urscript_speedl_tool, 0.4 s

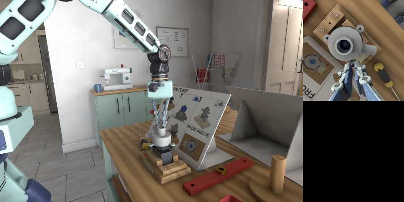R 27 235 648, -1 100 0, -100 -1 7, 7. Base. Camera 374, -1 20 98, 100 4 0

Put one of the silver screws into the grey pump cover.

speedl(in_tool([0.000, 0.000, 0.006, 0.00, 0.00, 0.00]), a=5)
rq_move(254)
set_base([0.000, 0.000, 0.000])
